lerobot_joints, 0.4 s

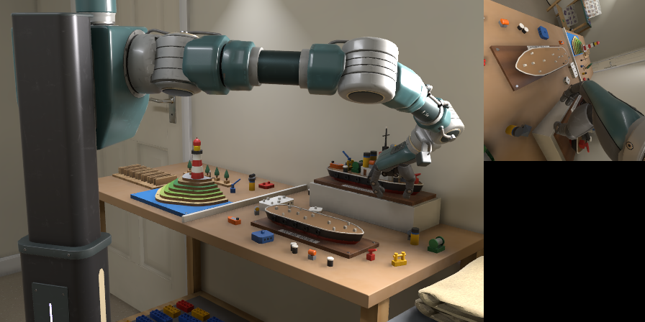R joints 72 92 -96 70 148 -64 -133, 420 -554 912, 41 -6 -91, 17 98 2, 44, tips 15 17 124, 24 76 125, 6 76 125, -10 40 66, -21 40 59. Torso joints 722. Base. Camera -962 -595 1279, 94 28 -21, 29 -96 0
{"j1.pos": 71.5, "j2.pos": 91.5, "j3.pos": -95.8, "j4.pos": 69.8, "j5.pos": 147.8, "j6.pos": -63.7, "j7.pos": -132.9, "grip.pos": 46, "thumb_x.pos": 14.7, "thumb_y.pos": 17.3, "thumb_z.pos": 124.2, "index_x.pos": 24.0, "index_y.pos": 76.0, "index_z.pos": 124.9, "middle_x.pos": 6.5, "middle_y.pos": 76.2, "middle_z.pos": 125.0, "ring_x.pos": -9.9, "ring_y.pos": 39.9, "ring_z.pos": 66.0, "little_x.pos": -21.2, "little_y.pos": 39.5, "little_z.pos": 59.1, "t1.pos": 721.7, "forward.pos": 0.0, "left.pos": 0.0, "turn_left.pos": 0.0}

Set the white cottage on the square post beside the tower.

{"j1.pos": 65.0, "j2.pos": 81.9, "j3.pos": -98.2, "j4.pos": 46.9, "j5.pos": 156.9, "j6.pos": -75.4, "j7.pos": -154.1, "grip.pos": 45, "thumb_x.pos": 14.8, "thumb_y.pos": 17.8, "thumb_z.pos": 124.2, "index_x.pos": 24.0, "index_y.pos": 76.2, "index_z.pos": 124.9, "middle_x.pos": 6.4, "middle_y.pos": 75.8, "middle_z.pos": 124.9, "ring_x.pos": -10.0, "ring_y.pos": 39.8, "ring_z.pos": 66.0, "little_x.pos": -20.9, "little_y.pos": 39.6, "little_z.pos": 59.1, "t1.pos": 721.7, "forward.pos": 0.1, "left.pos": 0.1, "turn_left.pos": 0.0}
